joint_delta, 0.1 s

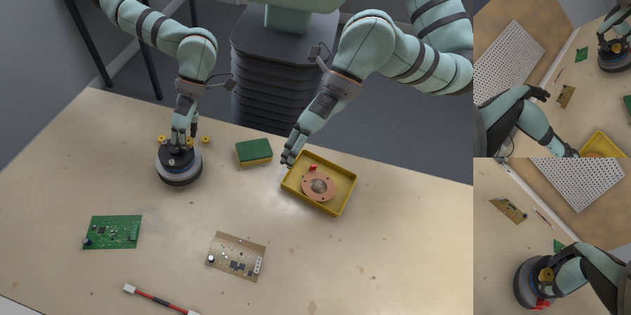R joints 67 47 -71 109 64 -98 118, 515 -122 862, -1 -1 -100, 99 -15 0, 26, tips 12 20 104, 19 59 106, 3 59 105. L joints 51 44 -33 115 75 -102 69, 514 132 953, 1 0 -100, -93 36 -1, 81, tips 13 16 100, 18 -95 101, 3 -95 102. Torso joints 242. Base. Camera 851 103 1353, -54 -17 -82, -32 95 2

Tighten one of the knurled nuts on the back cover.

R492574495507460782127504t501498500i499502500m500501500 L500500500499500500500499t500500500i500499499m500500500 B500500500
